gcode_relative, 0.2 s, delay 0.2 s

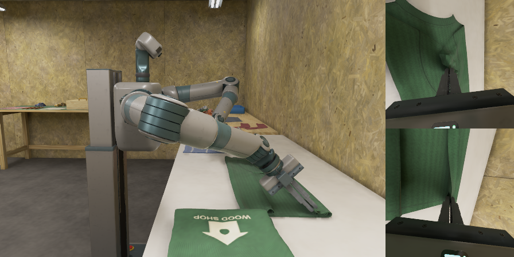R 657 -450 831, 71 0 -71, 71 0 71, 4. L 572 45 838, 70 -1 -71, 71 0 70, 3. Base. Camera 295 -1275 1206, -1 99 -16, 100 1 0

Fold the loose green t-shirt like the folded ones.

T1 G91 G1 X0.2 Y1.1 Z0.4 A0.0 B0.0 C0.0 S0.0
T2 G91 G1 X1.2 Y1.2 Z0.9 A0.0 B0.0 C0.0 S0.3
